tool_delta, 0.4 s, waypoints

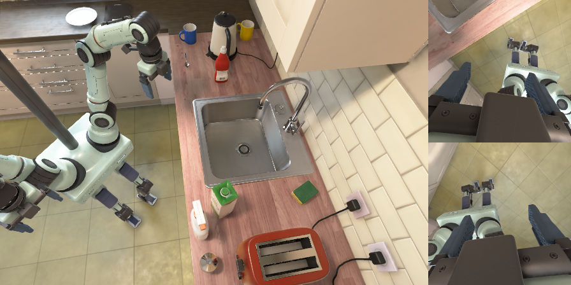R -474 712 164, 0 100 0, -52 0 -86, 94. L -176 638 597, 0 100 0, -52 0 -86, 94. Camera 1899, 3 87 50, 100 -4 0

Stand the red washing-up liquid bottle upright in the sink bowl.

R498501472500500500500 L499500471500500500500
